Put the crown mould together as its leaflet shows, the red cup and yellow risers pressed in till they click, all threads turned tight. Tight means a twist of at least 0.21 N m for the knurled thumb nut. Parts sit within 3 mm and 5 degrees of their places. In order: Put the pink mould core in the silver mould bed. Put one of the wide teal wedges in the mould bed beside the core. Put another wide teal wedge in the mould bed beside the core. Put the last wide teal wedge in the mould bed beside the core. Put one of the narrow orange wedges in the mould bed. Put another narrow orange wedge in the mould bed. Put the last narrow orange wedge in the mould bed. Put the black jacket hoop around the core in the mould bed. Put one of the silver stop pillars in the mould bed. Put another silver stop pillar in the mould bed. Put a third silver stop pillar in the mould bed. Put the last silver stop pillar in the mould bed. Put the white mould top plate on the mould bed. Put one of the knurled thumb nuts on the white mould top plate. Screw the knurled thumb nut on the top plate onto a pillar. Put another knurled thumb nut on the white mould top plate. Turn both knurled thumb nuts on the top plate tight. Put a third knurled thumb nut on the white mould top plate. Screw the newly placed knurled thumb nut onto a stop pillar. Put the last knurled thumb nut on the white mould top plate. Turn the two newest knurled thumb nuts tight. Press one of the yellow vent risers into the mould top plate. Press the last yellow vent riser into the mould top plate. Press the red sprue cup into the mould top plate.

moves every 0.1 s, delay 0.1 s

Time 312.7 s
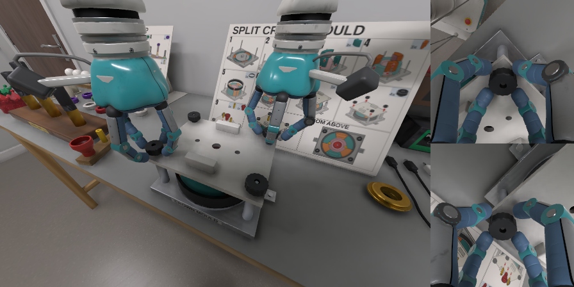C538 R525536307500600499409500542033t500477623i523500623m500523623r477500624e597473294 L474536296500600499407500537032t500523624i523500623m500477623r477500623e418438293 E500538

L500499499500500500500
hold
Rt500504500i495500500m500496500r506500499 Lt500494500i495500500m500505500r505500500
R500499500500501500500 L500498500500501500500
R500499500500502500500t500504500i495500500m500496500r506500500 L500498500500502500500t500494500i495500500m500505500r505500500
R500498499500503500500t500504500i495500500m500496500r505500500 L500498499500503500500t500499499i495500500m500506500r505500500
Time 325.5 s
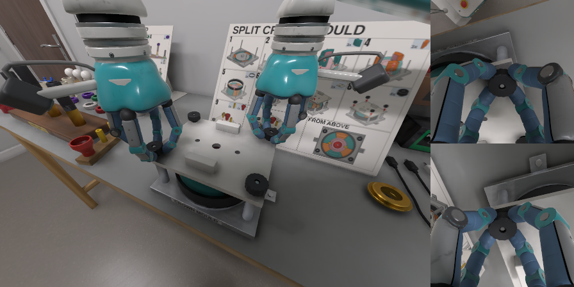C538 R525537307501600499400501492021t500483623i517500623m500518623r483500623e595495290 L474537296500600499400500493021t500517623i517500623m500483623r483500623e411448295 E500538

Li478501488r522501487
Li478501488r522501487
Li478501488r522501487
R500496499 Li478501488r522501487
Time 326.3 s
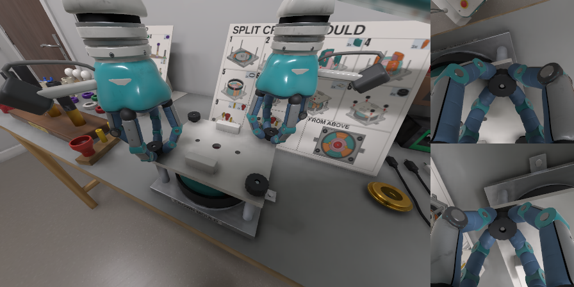C538 R525537307501600499400501492021t500483623i517500623m500518623r483500623e595495290 L474537296500600499400500493021t500517623i517500623m500483623r483500623e411448295 E500538

Li478501488r522501487
Rt500511494i483500492m501484492r516500492 Lt500489494i485501492m500515492r515501492
Rt500503499i496500499m500496499r504500499 Lt500497499i496500499m500504499r504500499
R500496499500499500500t500499500i501500500m500501500r499500500 L500498499500499500500t500501500i501500500m500499500r499500500
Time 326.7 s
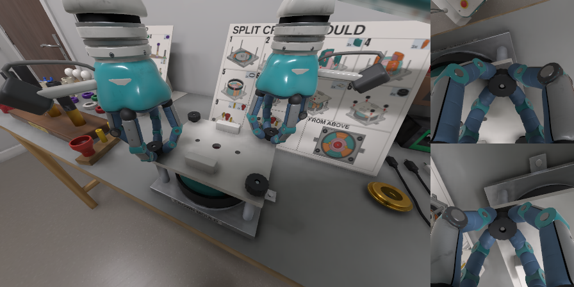C538 R525537307501600499400501492022t500483623i518500623m500518624r482500624e595495290 L474537296500600499400500493022t500518623i518500623m500482623r482500623e411448295 E500538

R500497499500497500500t500498500i502500500m500502500r498500500 L500498499500497500500t500502500i502500500m500498500r498500500
R500498499500490500500t500497499i503500499m500503499r497500499 L500499499500490500500t500503500i503500500m500497500r497500500
R500499499500471500500t500496499i503500499m500503499r497500499 L500499499500471500500
R500499498500454500500t500497500 L500499499500454500500t500502500i502500500m500498500
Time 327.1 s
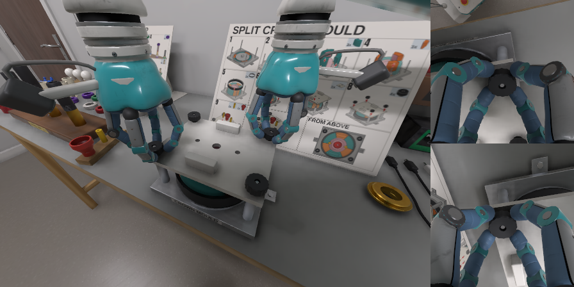C538 R525536307500600500404500471029t500479623i521500623m500521623r479500623e595493290 L474537296500600499404500471028t500521623i521500623m500479623r479500623e411448295 E500538

R500499498500447500500i502500500m500502500r497500500 L500499499500448500500t500502500i502500500m500498500r498500500
R500499499499446500500r498500500 L500499499500447500500e501498500
R500499499499446500500 L500499499500446500500
R500498499500446500500 L500498498500446500500i501500500m500499500r499500500e503495499
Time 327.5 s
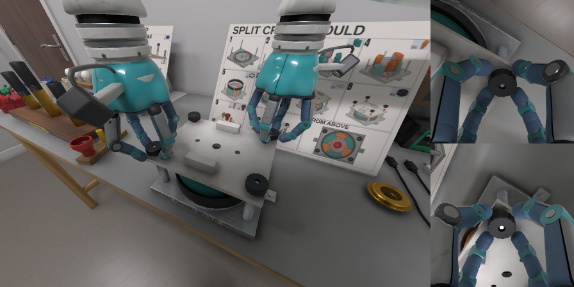C538 R525536307500600499455499410032t500477623i522500623m500523623r477500623e596489291 L474537296500600499454500411032t500523623i523500623m500477623r478500623e411448295 E500538

R501499499500446500500 L500499498500446500500
R501499499500446500500 L500498499500446501500
R500498499500446500500 L500498499499446500500
R499498499500446500500 L500499500500446500500e501498500
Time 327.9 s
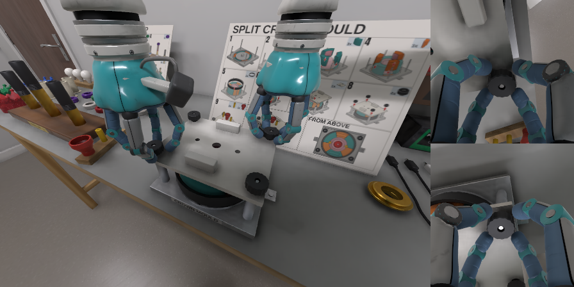C538 R525536307500600500535500406032t500477623i523500623m500523623r477500623e597485292 L474537296500600499534499406032t500523623i523500623m500477623r477500623e412447295 E500538

R500499499500446500500 L499499499500447500500
R500499499499446500500 L500499499500446500500
R500498499499446500500 L500499499500446500500e503497500
R500498500500446500500 L500498499500447500500
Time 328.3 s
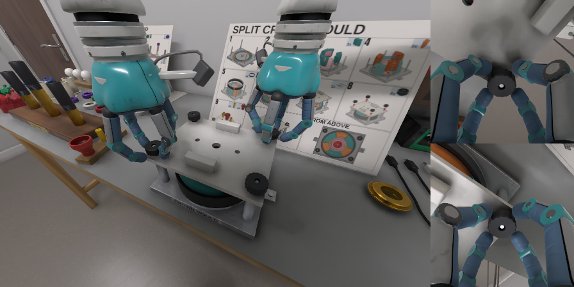C538 R525536307500600499592499462032t500477623i523500623m500523623r477500623e597482293 L474537296500600499592500460032t500523623i523500623m500477623r477500623e413446295 E500538

R501499500500446500500 L501498499500447500500
R500499499500446500500 L500499499499446500500e503496499
R500498499500446500500 L500499499499446500500
R500499499500446500500 L500498499500446501500
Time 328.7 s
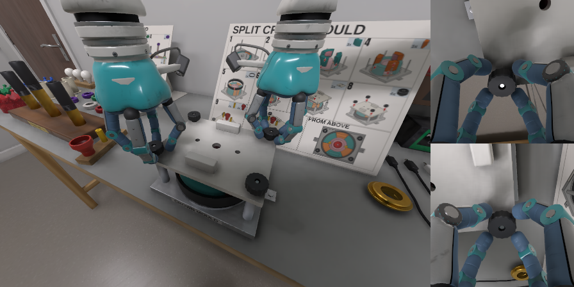C538 R525536307500600500591500542032t500477623i523500623m500523623r477500623e597479293 L474537296500600499592500539032t500523623i523500623m500477623r477500623e414444294 E500538

R500498499499446500500 L500498499500446501500
R500498499499446500500 L500499499500446500500
R500499499500446500500 L500499500500447500500
R500499499500446500500 L500499499500453500500e503497500
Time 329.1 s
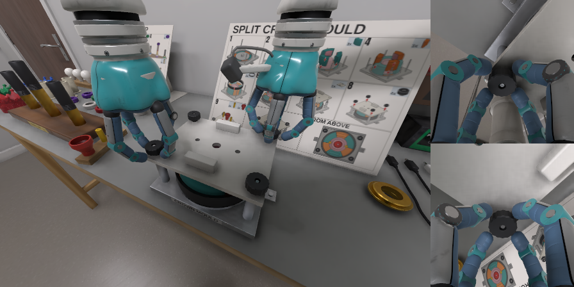C538 R525536307500600500532500595032t500477623i523500623m500523623r477500623e597476293 L474537296500600499535501594032t500523623i523500623m500477623r477500623e414443294 E500538

R500498499500446500500 L500499499500473500500
R500499499500446500500
R500499499499446500500
R500498499499446500500
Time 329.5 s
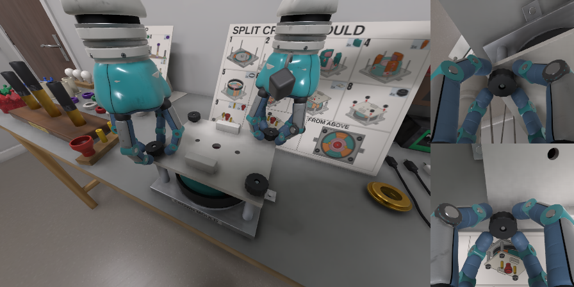C538 R525536307500600500453501588032t500477623i523500623m500523623r477500623e597474294 L474537296500600499512501599032t500523623i523500623m500477623r477500623e415443294 E500538

R500499499500446500500 L500498499
R500499499500453500500
R500498500500473500500
hold
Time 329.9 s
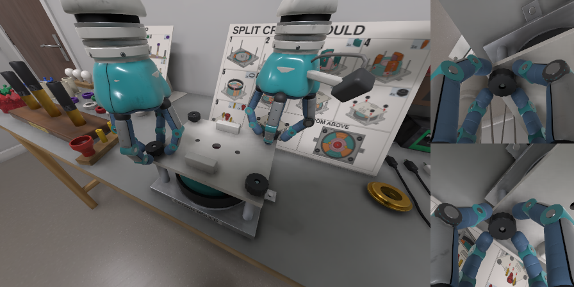C538 R525536307500600499409500542032t500477623i523500623m500523623r477500623e596473294 L474537296500600499512501599032t500523623i523500623m500477623r477500623e415443294 E500538

hold
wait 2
R500499499
R500500499
hold
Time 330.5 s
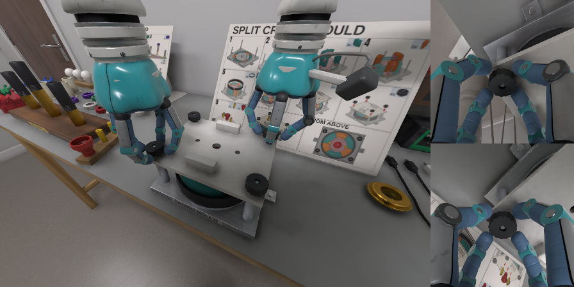C538 R525536307500600500409500541032t500477623i523500623m500523623r477500623e596473294 L474537296500600499512501599032t500523623i523500623m500477623r477500623e415443294 E500538

R500500499
hold
hold
Rt500505500i495500500m500495500r505500500 Lt500495500i495500500m500505500r505500500
R500498499500501500500
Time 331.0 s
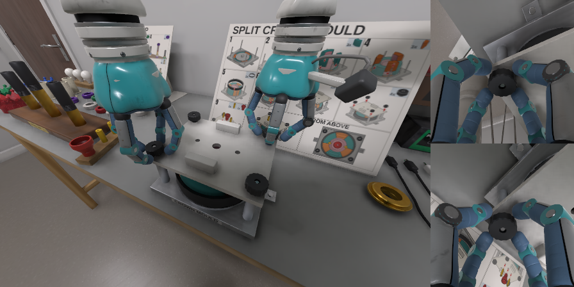C538 R525537307500600500409500541032t500477623i523500623m500523623r477500623e596473294 L474537296500600499512501599032t500523623i523500623m500477623r477500623e415443294 E500538

R500498499500503500500t500505500i495500500m500495500r505500500 Lt500495500i495500500m500505500r505500500
R500498499500507500500t500505500i495500500m500495500r505500500 Lt500499500i495500500m500505500r506500500
R500499499501524500500t500501499i498500499m500498499r501500499 Lt500495498i493500497m500507497r507500497
R500499499501543500500t500510495i486500493m500485493r514500493 Lt500486492i480500489m500520489r520500489
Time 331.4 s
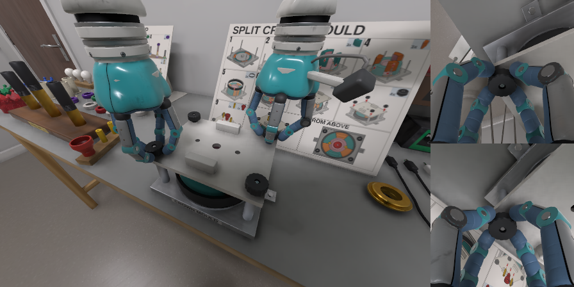C538 R525537307500600499414500551024t500482624i519500624m500520624r481500624e596474294 L474537296500600499512501599025t500520624i519500624m500481624r481500624e415443294 E500538

R500499499500552500500t500518489i474500483m500473483r526500484 Lt500477486i470500479m500530479r530500479
R500499499500553500500t500524485i467500476m500466476r533500477 Lt500475485i468500477m500532477r533500476
R500498499500553500500i468500477r531500478 Lt500477486m500531478r532500477
R500498499501553500500t500522486i469500478 L500498499500501500500
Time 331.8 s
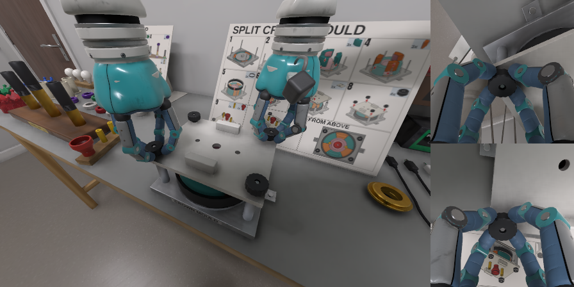C538 R525537307500600499473501596021t500484622i517500622m500518623r483500622e597476293 L474537296500600499512501599021t500517622i517500622m500483622r483500623e415443294 E500538

R500498499501553500500 L500498499500503500500
R500497499500553500500r530500479 L500498499500507500500
R501497499500553500500 L500498499500525500500
R501498499501553500500 L500498499501544500500
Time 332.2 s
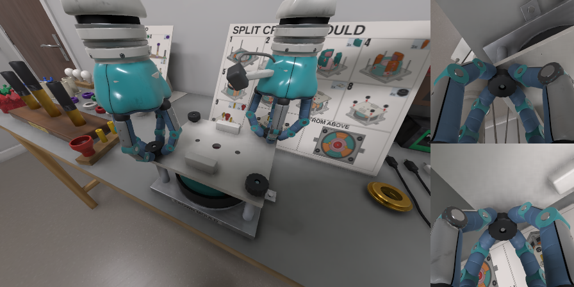C538 R525537307500600499551501586021t500484622i517500622m500518623r483500622e597478293 L474537296500600499522501597021t500517622i517500622m500483622r483500623e414444294 E500538

R501497499501553500500 L500498499501552500500e500501500
R501497499500553500500 L500498499500554500500
R501497499500553500500 L500498499500555500500
R501497499501553499500 L500498499501554500500
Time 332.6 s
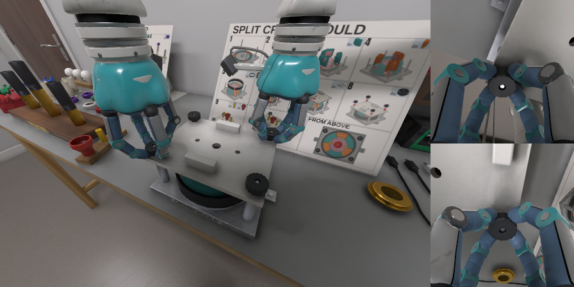C538 R525537307500600499597500523021t500484622i517500622m500518623r483500622e597481293 L474537296500600499585501553021t500517622i517500622m500483622r483500623e414445294 E500538

R501497499501553499500 L500498499501554500500e499501500
R501497499500553500500 L500498499500555500500
R501497498500553500500 L500498499500555500500
R501497498501553500500 L500498499500555499500e498501500
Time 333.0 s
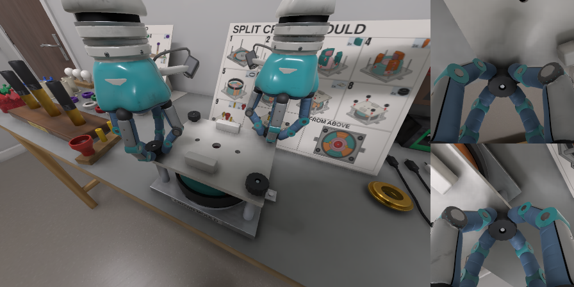C538 R525537307500600499584500446021t500484622i517500622m500518623r483500622e597484292 L474537296500600499597500474021t500517622i517500622m500483622r483500623e413446295 E500538

R501497498501553500500 L500497499500555499500
R501497498500553500500 L500498499501555500500
R500497498500553500500 L500498499501556500500
R500497498500554499500 L500498499500556500500e499501500
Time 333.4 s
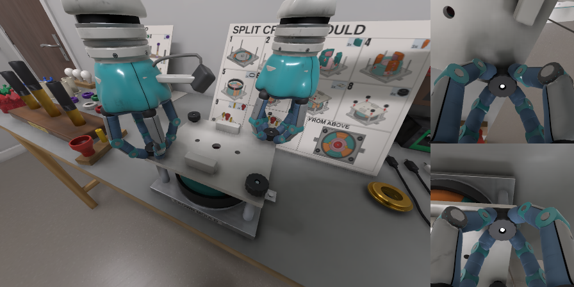C538 R525537307500600499520499402021t500484622i517500622m500518623r483500622e597487291 L474537296500600499547499412021t500517622i517500622m500483622r483500622e412447295 E500538

R500497498500554500500 L500498499500556500500
R500497498501553500500 L500498498501552500500
R500497498501554500500 L500498498501534499500
R500497498500555500500 L500498499500514500500
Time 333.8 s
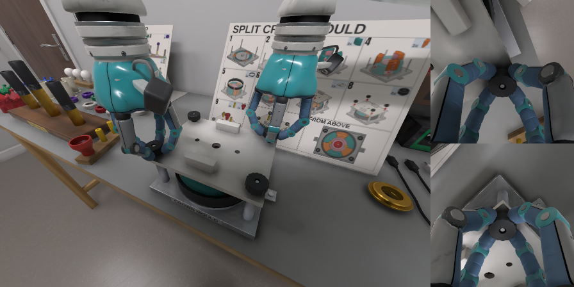C538 R525537307500600500444500417021t500484622i517500622m500518623r483500622e596491290 L474537296500600500476500403021t500518623i518500622m500483622r483500622e411448295 E500538

R499497498500555500500 Li468501478m500530479r530501478
R499497499501551500500 Li467501478m500529480r529501480
R499497499501533500500
hold
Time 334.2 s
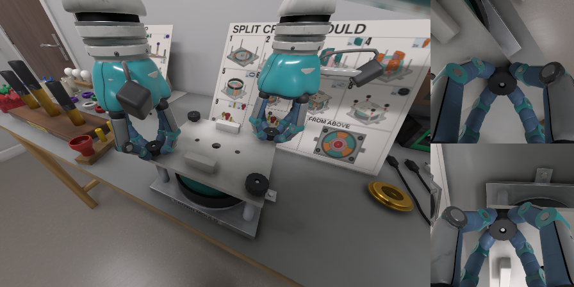C538 R526537307500600500403500476021t500484622i517500622m500518623r483500622e595494290 L474537296500600499471499404021t500519623i519500623m500485622r485500622e411448295 E500538

Lt500476485i467501478m501528481r528501480
Li467501478m501528481r528501481
Rt500517490i475500485m500474484r524500485 Lt500481490i474501485m501522487r522501487
Rt500506497i491500496m500490496r509500496 Lt500493497i490500496m500508496r508500496
Rt500499500i501500500m500501500r499500500 Lt500501500i501500500m500499500r499500500
R500498499t500498500i502500500m500502500r498500500 Lt500502500i502500500m500498500r498500500
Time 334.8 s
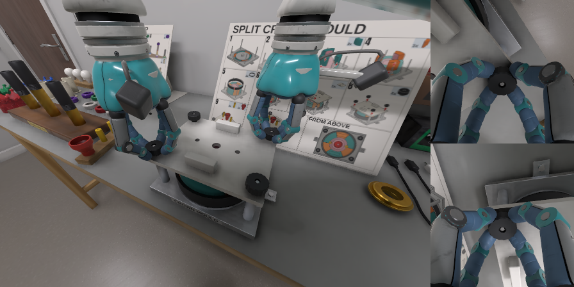C538 R525536307500600500402500480023t500482623i518500623m500519623r482500622e595494290 L474537296500600500470499405023t500520623i520500623m500484622r483500622e412448295 E500538

Rt500498500i502500500m500503500r497500500 Lt500502500m500498500r498500500
Rt500497500i503500500m500504500r496500500
R500499498500501500500t500487500i513500500m500513500r488500500
Rt500480500i521500500m500520500r480500501 Lt500499500m500501499r501500499
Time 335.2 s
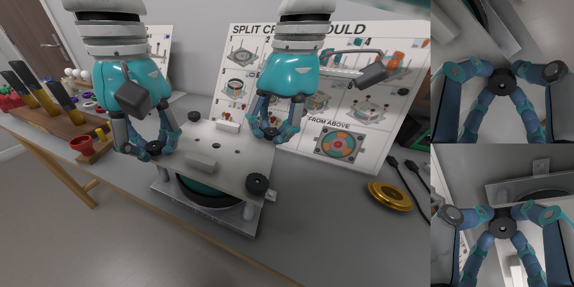C538 R525536307500600500402500481034t500477623i523500623m500524623r477500623e595494290 L474537296500600499469499405028t500522623i521500623m500481623r481500623e412448295 E500538

Rt500482500m500518500 Lt500499500
Rt500489500r487500500
Lm500502499r502500499
hold
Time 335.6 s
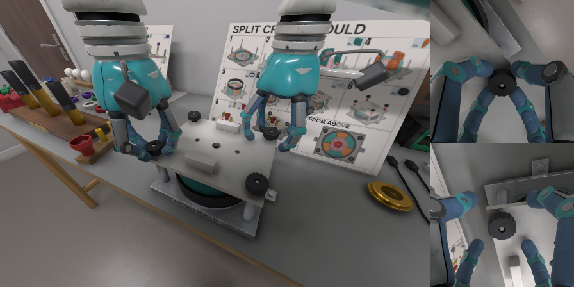C538 R525536307500600500402500482068t500459623i541500623m500541623r459500623e595494290 L474537296500600499469499405027t500521623i521500623m500481622r481500622e412448295 E500538

Rt500499500r499500500
hold
R500497499 L500497498r502500499
R500490499 L500489498m500503499
R502481499500499500500 L498482500
R511476498500494500500e512479502 L490482508500497500500r503500499e488487493
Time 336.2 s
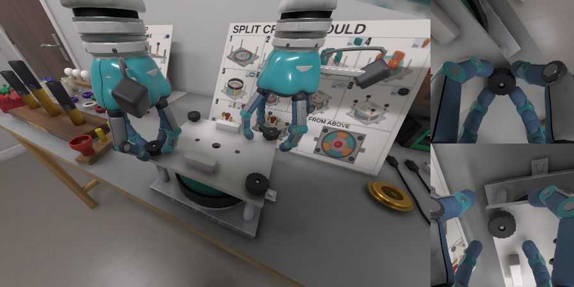C538 R525534306500600500402500481070t500459623i542500623m500542623r458500623e595492290 L474534296500600499469499405026t500521623i521500623m500481622r481500622e410445294 E500538

R523476497500488500500e523473498 L480486517500493500500t500501500m500498500r498500501
R534477496500481500500e533469492 L471493525500486500500i501500500m500496501r496500501
R541478495499476500500e541470485 L464501530500480500500r496500502
R544479494499474500500e540475480 L461505532500477500500m500497501r497500501
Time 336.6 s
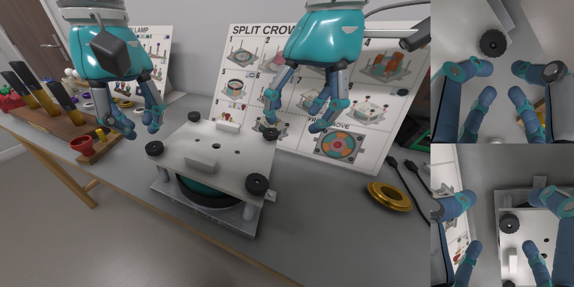C538 R537524306500600500408500460070t500459623i542500623m500542623r458500623e609480287 L464530304500600499484499401028t500522623i522500623m500481622r480500622e400444290 E500538

R545480494500474500500 L461507532500476500500m500498501r498500501
R543482494500476500500 L462509531500476501500
R538485495500479500500 L462510532500476501500
R529490496500486500500 L462511532500476500500
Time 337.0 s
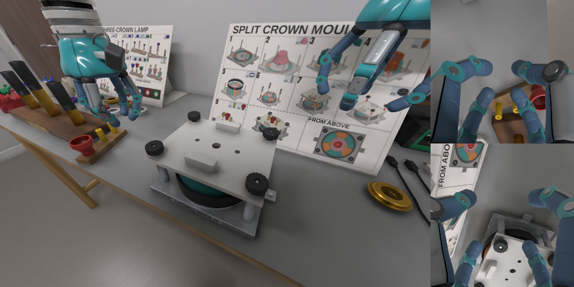C538 R556516304500600500429500429070t500459623i542500623m500542623r458500623e625472276 L447534319500600499521499402030t500522623i522500623m500478623r478500623e392448287 E500538

R520494497499494499500 L462512532500477500500
R510496499 L465513530501480501500
R504498500500500500500 L469513526501483501500
L479513517500490500500
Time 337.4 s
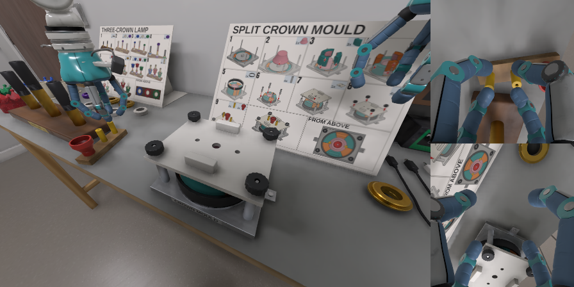C538 R564514303500600499436499423070t500459623i542500623m500542623r458500623e629470272 L432540333500600499551499414030t500522623i522500623m500478623r478500623e389454286 E500538

L488512510500496500500e503507503
L495507504e503502502
L499501501501500500500e500501500
L500499499
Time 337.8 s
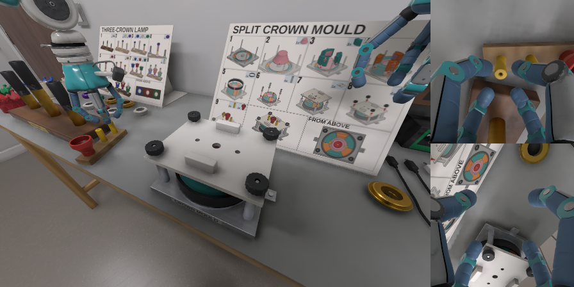C538 R564514303500600500436499423070t500459623i542500623m500542623r458500623e629470271 L427545337500600498557499418030t500522623i522500623m500478623r478500623e389456287 E500538

hold
L500499499
L501504499
L501510499
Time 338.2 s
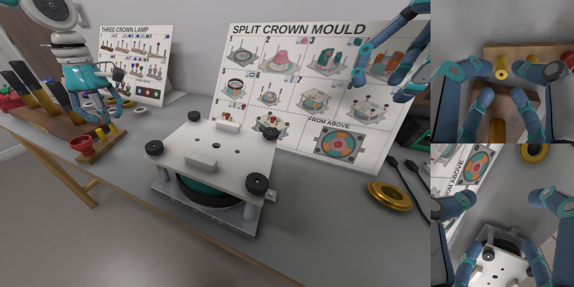C538 R564514303500600500436500423070t500459623i542500623m500542623r458500623e629470271 L427545337500600499557499418030t500522623i522500623m500478623r478500623e389457287 E500538

L500512499
L500511500
L500506500
hold
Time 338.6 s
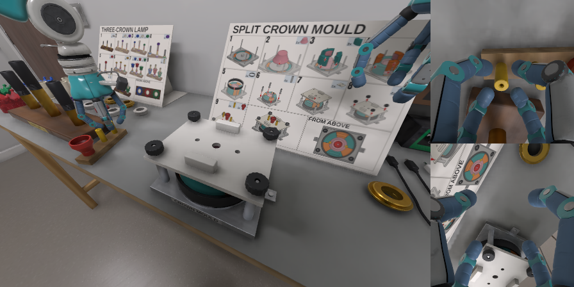C538 R564514303500600500436500423070t500459623i542500623m500542623r458500623e629470271 L427551337500600499557499418030t500522623i522500623m500478623r478500623e390460288 E500538

hold
Lt500496500i496500500m500503500r504500500
Lt500495500m500504500r505500500
Lt500495500i496500500m500504500r505500500
Lt500495500i495500500m500504500r505500500
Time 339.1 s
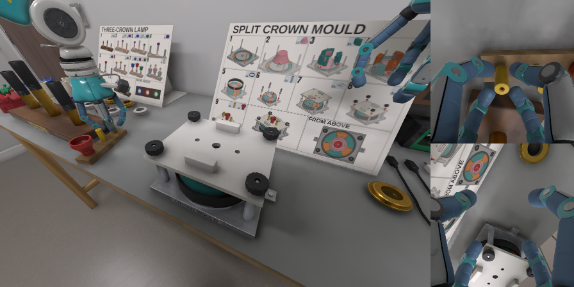C538 R564514303500600500436500423070t500459623i542500623m500542623r458500623e629470271 L427551337500600499557499418023t500518623i519500623m500481623r482500623e390460288 E500538

Lt500495500i495500500m500504500r505500500
Lt500495500i495500500m500505500r505500500
Lt500495500i495500500m500505500r505500500
Lt500495500i495500500m500505500r506500500
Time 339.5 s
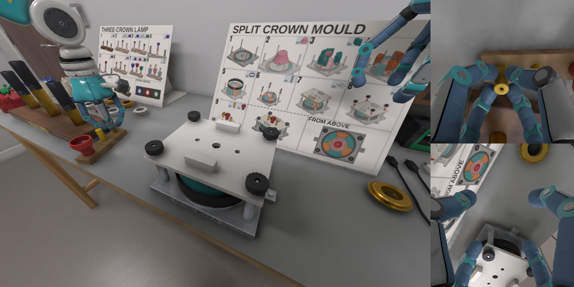C538 R564514303500600500436500423070t500459623i542500623m500542623r458500623e629470272 L427551337500600499557499418013t500512623i514500623m500486623r487500623e390460288 E500538

Li495500500m500505500r506500500
Lt500494497i491500496m500509496r509500496
Lt500481487i474500481m500527481r526500480
Lt500471476i462500463m500539463r538500462
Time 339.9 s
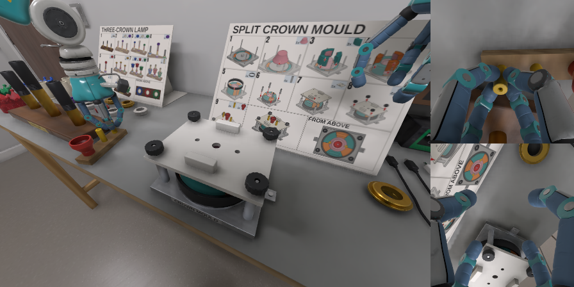C538 R564514303500600500436500423070t500459623i542500623m500542623r458500623e629470272 L427551337500600499557499418008t500509623i512500623m500487624r491500623e390460288 E500538

Lt500470473i460500457m500541457r539500458
Lt500475479i461500461m500540461r534500467
Lt500481486i465500470m500535470r527500477
Lt500483488i466500472m501534471r526500479
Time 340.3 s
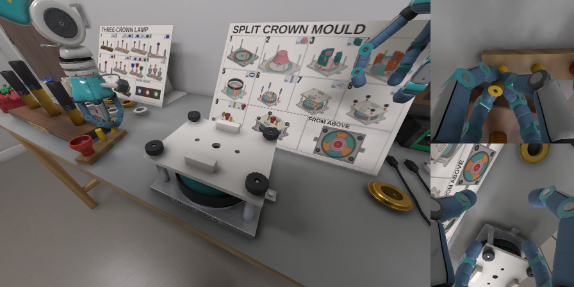C538 R564514303500600500436500423070t500459623i542500623m500542623r458500623e629470272 L427551337500600499557499418005t500506621i512500623m500487623r493500621e390460288 E500538

Li466499472m501534471r526499479
Li466499471m501534471r526499479
L500497499
L500489499
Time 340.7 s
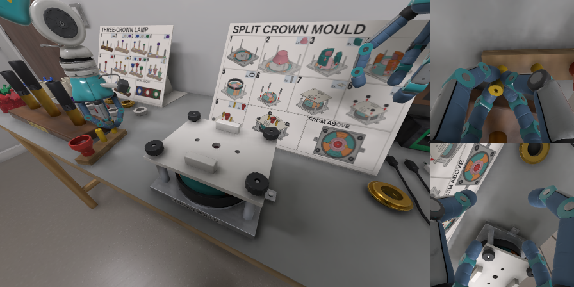C538 R564514303500600500436500423070t500459623i542500623m500542623r458500623e629470271 L427551337500600499557499418006t500506621i512500623m500487623r493500621e390459288 E500538

L502479499i466499471m501534470r526499479
L509472495i466499471m502534471r526499480
L518470490500501500500i466499471m502534471r525498480
L532474484500504500500t501483488i466498471m502534471r525498480
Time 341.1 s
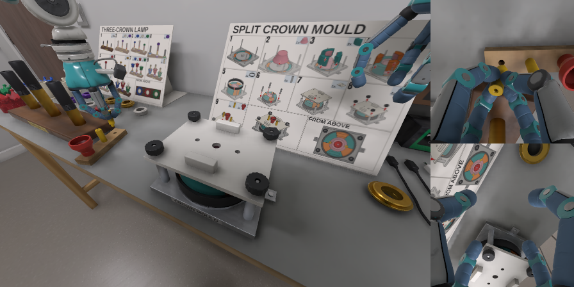C538 R564514303500600500436500423070t500459623i542500623m500542623r458500623e629470272 L431540335500600499556499417006t500506621i512500623m500487623r493500621e390453286 E500538

L543479479500506500500t501483488i466498471m502534471r525498480
R500499499 L548483476500507500500t501483488i466498471m502534470r525498480e520486508
L548485476500507500500t501483488i466498470m502534470r525498480e524486509
L548487475500507500500t501483488i466498470m502535470r525498480e527489510
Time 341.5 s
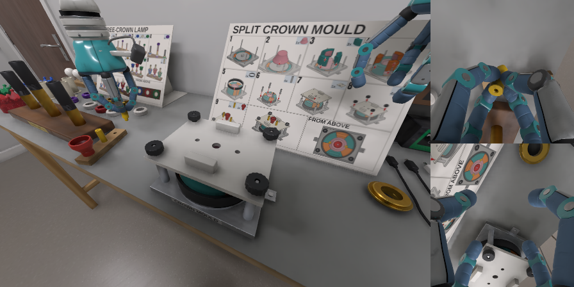C538 R564514303500600500436500423070t500459623i542500623m500542623r458500623e629470272 L451533326500600499548499412006t500506621i512500623m500487623r493500621e398447289 E500538

L549488475499508499500t501483488i466498470m503535470r525497480e528492510
L549489475499508499500t501483488i466498470m503535470r525497481
L549490475500508500500t501483488i465498470m503535470r525497481
L549491475500507500500t501483488i465498469m503535469r525497481
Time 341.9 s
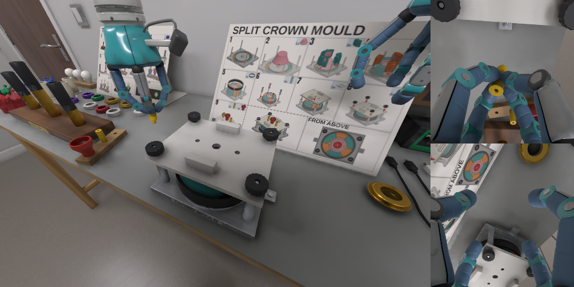C538 R564515303500600500436500423070t500459623i542500623m500542623r458500623e629471271 L472529315500600499537499407006t500507621i512500623m500487623r493500621e411444294 E500538

L549491475500507499500t501483488i465498469m503535469r525497481
L549492475500508499500t501483489i465497469m503535469r524497482
L549494475500508500500t501484489i465497469m503535469r524497482e543498503
L547497476500506500500t501483489i465497469m503535469r524497482e544497500
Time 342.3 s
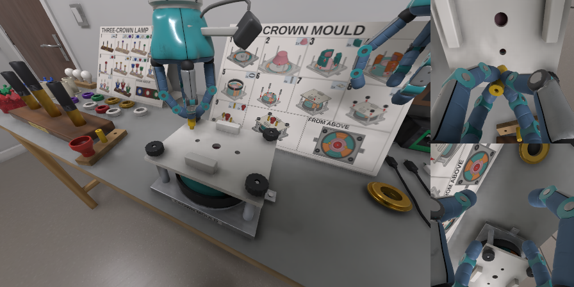C538 R564515303500600500436500423070t500459623i542500623m500542623r458500623e629471272 L494526304500600499526499403006t500507622i512500623m500488623r493500621e429443296 E500538

L544501478500505499500t501483488i465497468m503535468r524497481e541502499
L532506483t501483488i465497468m503535468r524497482e531506499
L519509489t501483488i465497468m503535468r524497482e519509500
L508506495t501483489i465497468m503535468r524497483
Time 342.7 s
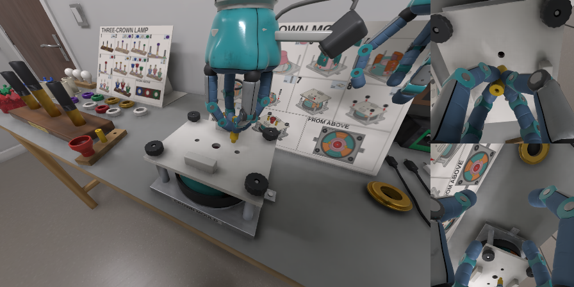C538 R564514303500600500436499423070t500459623i542500623m500542623r458500623e629471272 L508529297500600499522499402006t500507622i512500623m500488623r493500621e443444296 E500538

Lt501484489i464497468m503535468r523496483
Lt501484489i464497468m503535468r524496483
Lt501484488i464497467m503536467r524496482
Lt502484489i464497467m503536468r524496483
Lt502484489i464497467m503536467r523496483
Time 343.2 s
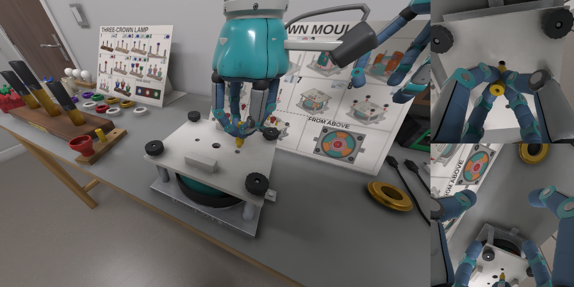C538 R564514303500600500436500423070t500459623i542500623m500542623r458500623e629470272 L509529297501600499522499402006t500507622i512500623m500488623r493500622e443445296 E500538

L500499499502500500500t502484489i464497467m504536467r523496483
L499500498504500499500t502484490i464497467m504536467r523496483
L498501497504500498500t502484490i464497466m504536467r523496483
L498501497504500497500t502484489i464497466m504536466r523496483
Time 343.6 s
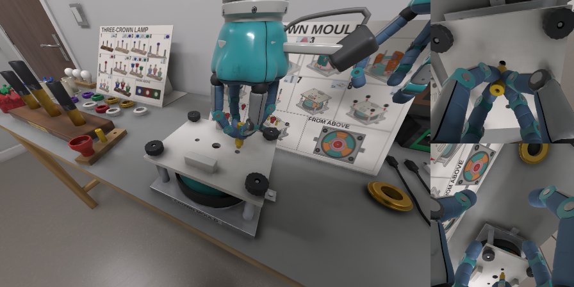C538 R564514303500600500436500423070t500459623i542500623m500542623r458500623e629470272 L508530296502600503522502402006t500507622i512500623m500488623r492500622e443444295 E500538

L499500497503500498500t502484489i464497466m504536466r523496483
Lt502484490i464497466m504536467r523496484
Lt502484490i464497466m504536467r523496484
Lt502484490i464497466m504536467r522496484
